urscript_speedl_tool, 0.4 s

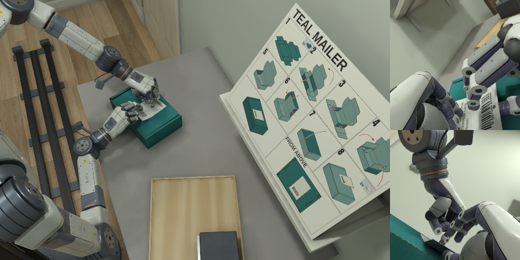R -208 1002 748, 66 46 59, 34 -89 31, 19, tips 16 29 124, 24 64 125, 6 63 125, -10 42 60, -22 40 54. L -159 1014 790, 31 94 -14, -85 34 40, 0, tips 21 -44 80, 17 -48 125, 6 -43 74, -10 -40 66, -22 -39 60. Base. Camera 1096, 0 83 55, 100 0 0

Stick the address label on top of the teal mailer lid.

speedl(in_tool([0.000, 0.000, 0.000, 0.00, 0.00, 0.00]), a=5) # right
rq_move(191) # right
set_thumb([-0.001, -0.001, 0.001]) # right
set_index([0.000, 0.000, 0.000]) # right
set_middle([0.000, 0.003, 0.003]) # right
set_ring([0.000, -0.004, 0.014]) # right
set_little([0.002, -0.004, 0.010]) # right
speedl(in_tool([0.000, 0.000, 0.000, 0.00, 0.00, 0.00]), a=5) # left
rq_move(255) # left
set_thumb([0.000, 0.000, 0.000]) # left
set_index([0.000, 0.005, -0.003]) # left
set_middle([0.000, 0.000, 0.000]) # left
set_ring([0.000, 0.000, 0.000]) # left
set_little([0.000, 0.000, 0.000]) # left
set_base([0.000, 0.000, 0.000])
